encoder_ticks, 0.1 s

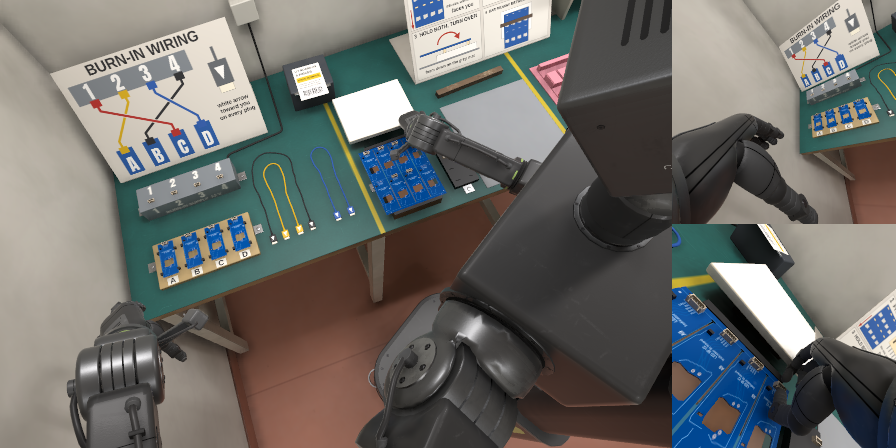R joints -5 12 -8 101 -24 -69 44, 451 -298 829, -1 -19 -98, 85 -52 9, 4, tips 14 27 90, 15 51 92, 6 38 54, -8 36 48, -18 35 44. L joints 31 109 -34 129 79 -47 39, 414 386 1157, 0 0 -100, -100 0 0, 81, tips 13 10 103, 18 -89 104, 3 -90 105, -11 -90 102, -24 -88 86. Torso joints 842. Base. Camera 113 267 1738, 33 -26 -91, -76 -65 -9
1993,2187,1956,3202,1770,1259,2547,4,14,27,90,15,51,92,6,38,54,-8,36,48,-18,35,44,2400,3284,1661,3516,2947,1510,2486,81,13,10,103,18,-89,104,3,-90,105,-11,-90,102,-24,-88,86,842,0,0,2048

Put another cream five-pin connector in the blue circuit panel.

1935,2199,1974,3295,1802,1239,2532,4,14,27,90,15,52,92,6,37,58,-8,36,49,-18,33,46,2401,3286,1659,3518,2948,1511,2487,81,13,10,103,18,-89,104,3,-90,105,-11,-90,102,-24,-88,86,842,0,0,2048
